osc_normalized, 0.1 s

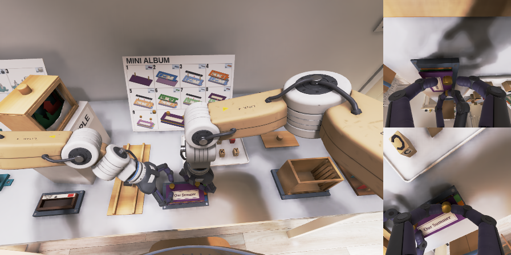R 313 -35 23, 0 0 -100, -55 -84 0, 12, tips 0 -16 130, 0 13 131. L 313 47 22, 1 -58 -82, 100 2 -1, 32, tips 0 25 130, 0 -24 130. Base. Camera 92 -3 604, 63 -3 -77, -5 -100 0

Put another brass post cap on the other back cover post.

[0.002, 0.004, 0.000, 0.000, 0.000, -0.324, 1.00, 0.000, 0.000, 0.000, 0.000, 0.000, 0.000, 0.000, 0.000, 0.000, 0.000, 0.000, 0.000, 0.38, 0.000, 0.000, 0.000, 0.000, 0.000, 0.000, 0.000, 0.000, 0.000]
